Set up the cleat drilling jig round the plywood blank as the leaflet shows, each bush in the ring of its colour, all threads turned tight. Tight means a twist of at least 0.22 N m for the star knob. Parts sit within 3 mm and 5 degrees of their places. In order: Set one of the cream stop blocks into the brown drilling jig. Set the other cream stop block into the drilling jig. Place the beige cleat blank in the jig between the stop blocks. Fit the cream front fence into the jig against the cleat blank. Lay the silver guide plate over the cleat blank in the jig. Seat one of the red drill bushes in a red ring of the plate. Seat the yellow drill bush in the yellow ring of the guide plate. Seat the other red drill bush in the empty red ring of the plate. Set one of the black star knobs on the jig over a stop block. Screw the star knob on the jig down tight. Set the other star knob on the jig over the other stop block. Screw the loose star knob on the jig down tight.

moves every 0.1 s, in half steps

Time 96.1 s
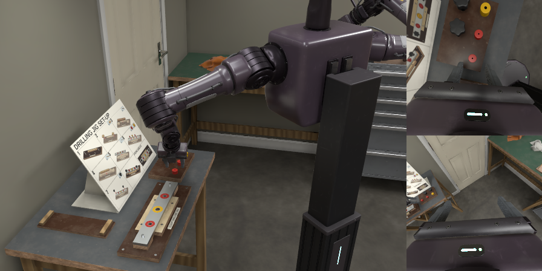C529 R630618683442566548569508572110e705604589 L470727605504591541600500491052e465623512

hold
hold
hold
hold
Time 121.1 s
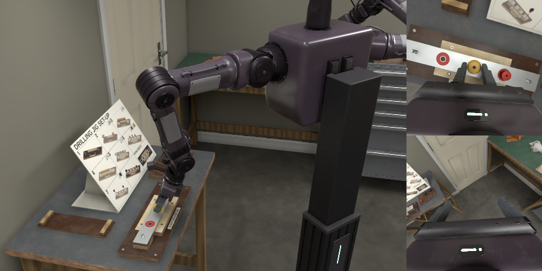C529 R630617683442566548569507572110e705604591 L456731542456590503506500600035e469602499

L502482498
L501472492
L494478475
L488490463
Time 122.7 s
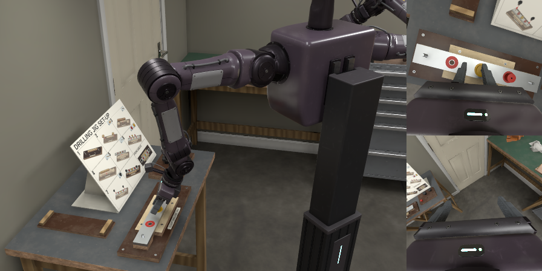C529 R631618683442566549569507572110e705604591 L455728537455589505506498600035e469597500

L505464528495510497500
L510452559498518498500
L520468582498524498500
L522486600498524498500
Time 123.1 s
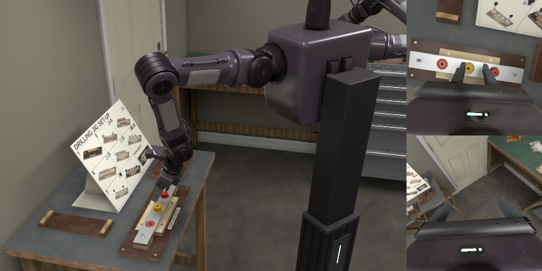C529 R630617683442566548569507572110e705604591 L456721548457590509519499598042e469594500

L521502606500524498500
L519510606500526498500
L517512605500526500500
L519512606500524500500
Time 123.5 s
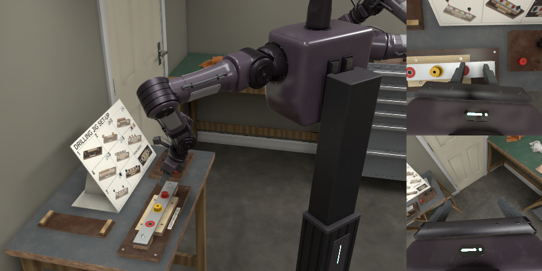C529 R630617683442566548569507572110e705604591 L460722569460591515535500594042e469612501

L521512604500524500500
L521510604500524498500
L520510596500522498500
L516510587500520500500
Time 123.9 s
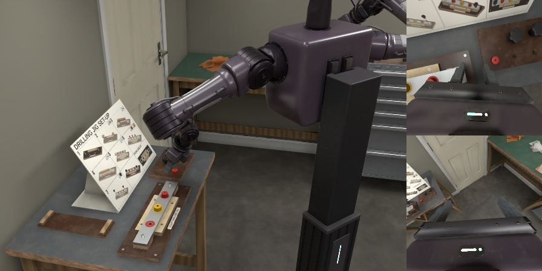C529 R630617683442566548569507572110e705604591 L465725593464591521551500586042e470631509

L513510569500516500500
L513508555500514500500
L508508537500510500500
L506508521502506500500
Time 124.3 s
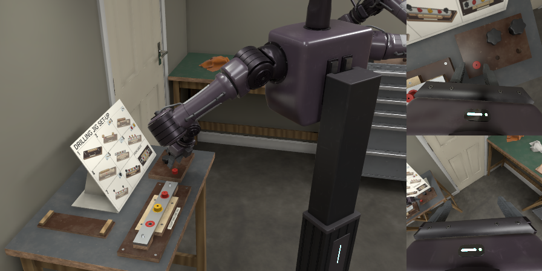C529 R630617683442566548569507572110e705604591 L468728608467591525562501579042e472640517

L504506510
L502506502
hold
hold
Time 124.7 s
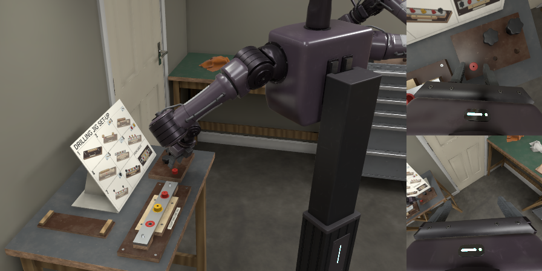C529 R630617683442566548569507572110e705604591 L468729610468591526563500578042e472641518

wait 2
L500510498
L500520498
L500528498
L500530498
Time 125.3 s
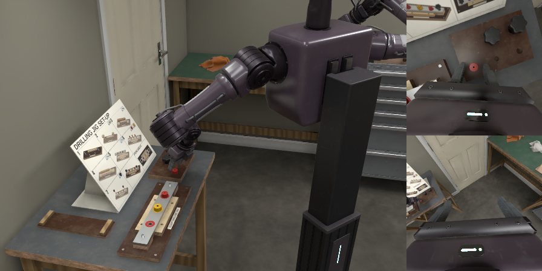C529 R630617683442566548569507572110e705604591 L468733610468591526563500578042e473642519

L500526498
L500516498
L502510498
hold
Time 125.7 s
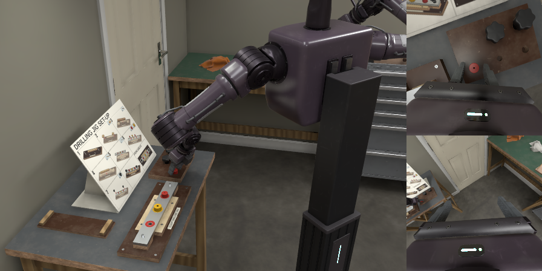C529 R630617683442566548569507572110e705604591 L468737610468591526563500578042e474644520

hold
hold
L500500498500500500470
hold
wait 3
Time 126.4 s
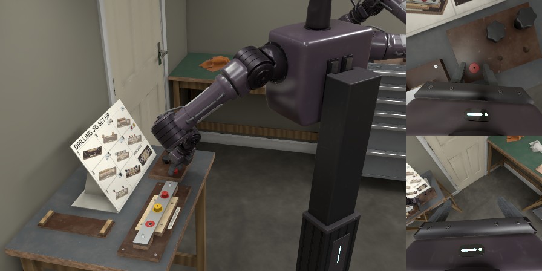C529 R630617683442566548569507572110e705604591 L468738610468591526563500578041e474644520

hold
hold
hold
L500486498500498500500
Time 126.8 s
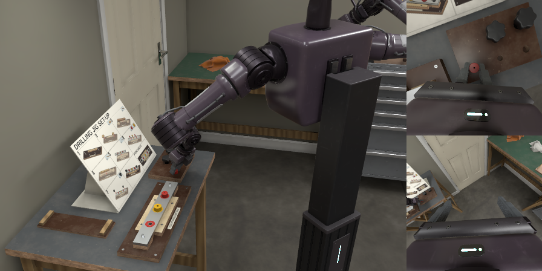C529 R630617683442566548569507572110e705604591 L468737610468591526563500578023e474644520

L499466496500494500500
L498448486500486500500
L495436468500478500500
L489438445500470500500
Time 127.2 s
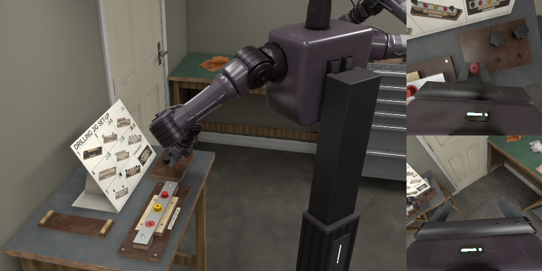C529 R630617683442566548569507572110e705604591 L467725605465591522552499585023e473641517

L483454422500466500500
L481472406500464500500
L479488398500462500500
L481496396500462500500
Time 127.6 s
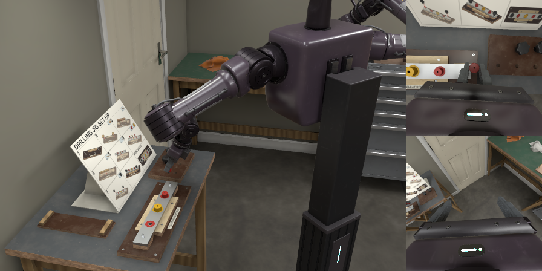C529 R630617683442566548569507572110e705604591 L463720588460591513530499595023e471631507

L481500398498464500500
L482500400498464500500
L483500397500464500500
L483498397500464500500
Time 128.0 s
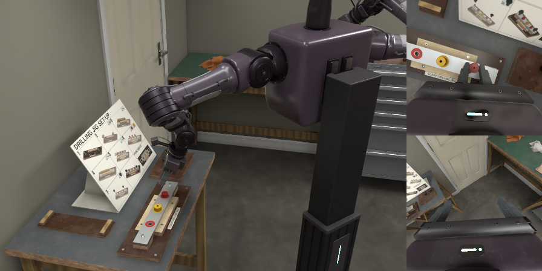C529 R630617683442566548569507572110e705604591 L459721563458591500499500600023e469616501

L483498397500462498500
L483500397500462500500
L483500397500464500500
L484500403500466500500
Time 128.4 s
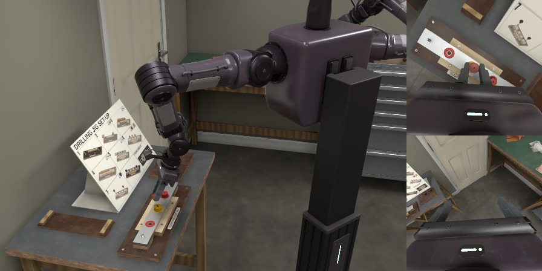C529 R630617683442566548569507572110e705604591 L454721541460591489471500596023e468599501

L485504411500468500500
L489508423500472500500
L492512438500478500500
L495516454500484500500
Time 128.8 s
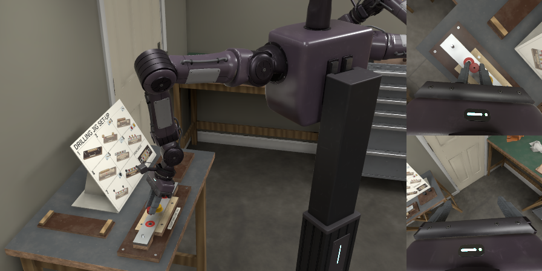C529 R630617683442566548569507572110e705604591 L452723525463591481453500588023e468592502

L497518470500488500500
L499518482500490500500
L501514492
L501508496
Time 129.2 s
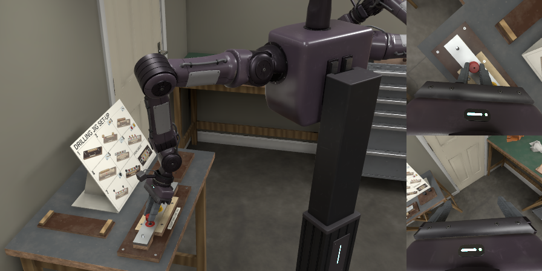C529 R630617683442566548569507572110e705604591 L451727522465591479448500586023e468594501

L502504498
hold
L502500500
hold
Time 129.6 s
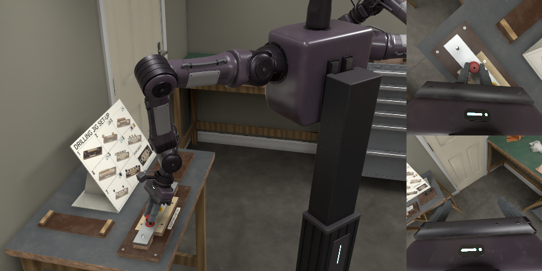C529 R630617683442566548569507572110e705604591 L451727522465591479448500586023e468595501

hold
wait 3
L502502500
L502506500
L502508498
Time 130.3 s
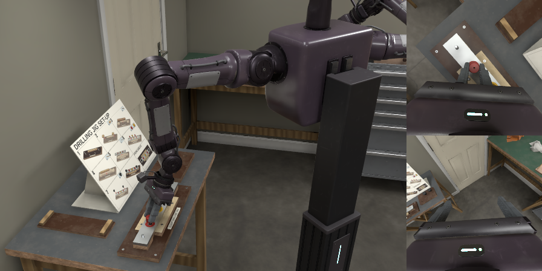C529 R630617683442566548569507572110e705604591 L452728522465591479448500586023e468596501

L502508498
L502510498
L502510498
L502508500
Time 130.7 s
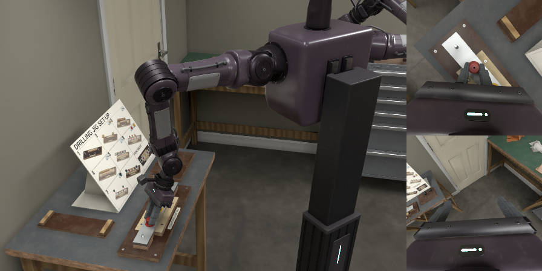C529 R630617683442566548569507572110e705604591 L452730522464591479448500586023e468598501

hold
hold
L500500498500500500500
hold
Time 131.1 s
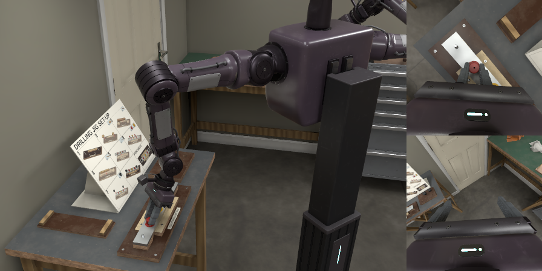C529 R630617683442566548569507572110e705604591 L452730522464591479448500586023e468599501

hold
hold
L500500498500500500510
L500500498500500500508
hold
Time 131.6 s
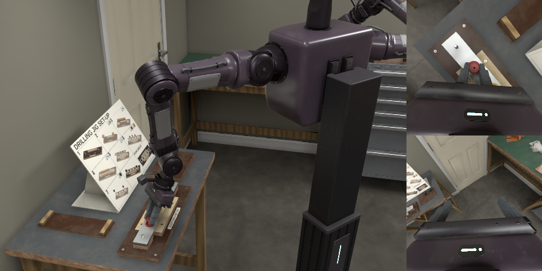C529 R630617683442566548569507572110e705604591 L452730522464591479448500586023e468599501

hold
hold
L502488500
L504472499
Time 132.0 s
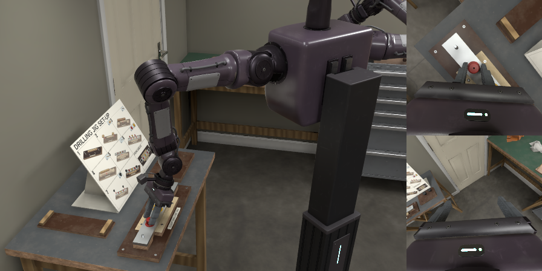C529 R630617683442566548569507572110e705604591 L451729522464591479448500586031e468598501

L506470489
L511482468
L511496468
L505506483
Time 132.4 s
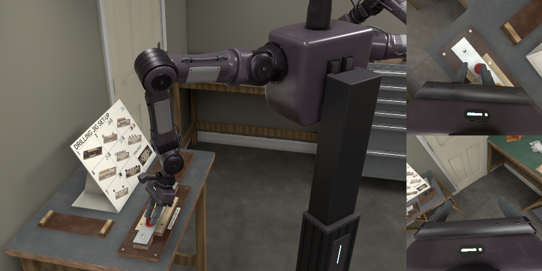C529 R630617683442566548569507572110e705604591 L453726517464591479448500586031e468591502

L501516496
L502524498
L502526500
L502528498
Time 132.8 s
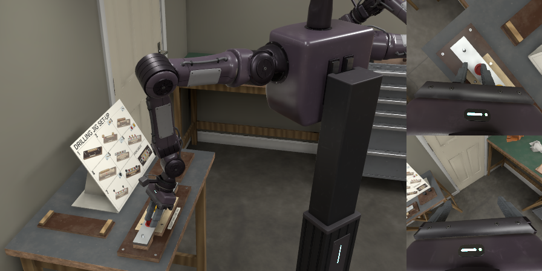C529 R631617683442566548569507572110e705604591 L453728517463590479448499586030e468594501

L502528498
L502530498
L502532498501498494500
hold
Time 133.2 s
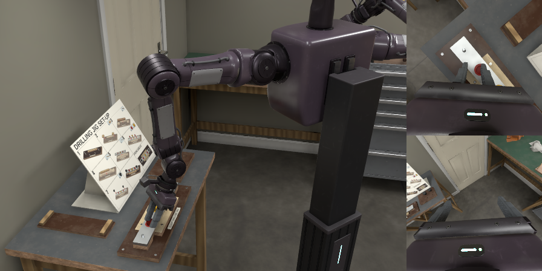C529 R631618683442565548569507572110e705604591 L453728517461590479448497585030e468595501

L502532498499500492500
hold
hold
L504518497
L504496497499500492526
